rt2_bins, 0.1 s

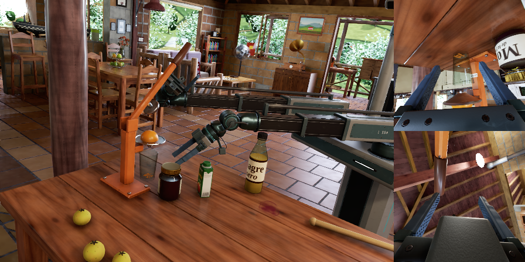R 833 -174 392, -15 75 64, -69 38 -61, 80. L 896 -47 82, 72 -19 -66, 26 97 1, 80. Camera 1265 896 521, -40 -86 -31, -92 39 10

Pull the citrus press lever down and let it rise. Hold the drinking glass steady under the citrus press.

1 128 128 128 128 128 128 0 128 128 128 128 128 128 0
